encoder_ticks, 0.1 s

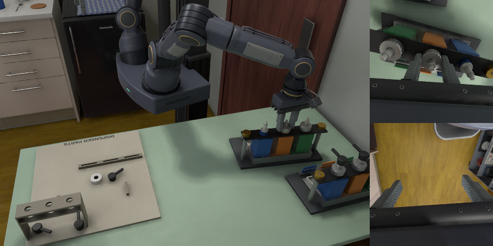R joints 20 -22 18 115 -13 85 -2, 250 -279 305, 0 0 -100, 0 100 0, 110. L joints 80 33 -63 78 45 73 117, -149 649 140, -1 1 -100, 99 -16 -1, 34. Torso joints 533. Base. Camera 511 1196 775, -37 -69 -62, -88 47 1
2279,1795,2255,3354,1897,3021,2021,110,2954,2419,1330,2936,2561,2883,3380,34,533,0,0,2048

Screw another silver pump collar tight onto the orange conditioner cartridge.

2279,1795,2255,3353,1897,3021,2021,110,2983,2394,1393,2936,2519,2862,3091,31,533,0,0,2048
